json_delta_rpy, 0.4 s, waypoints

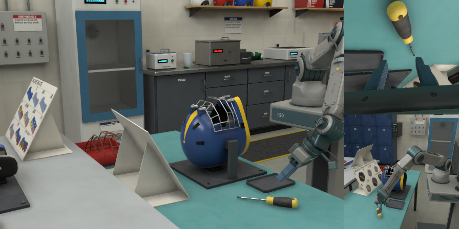R 563 225 839, 27 -54 -80, 96 23 17, 48. Base. Camera 1641 933 1331, -63 -75 -22, -77 64 -1

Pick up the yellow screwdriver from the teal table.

{"arm": {"position": {"x": -4.5, "y": 49.5, "z": -36.7}, "rotation": {"roll": -8.0, "pitch": 6.8, "yaw": 11.7}}}
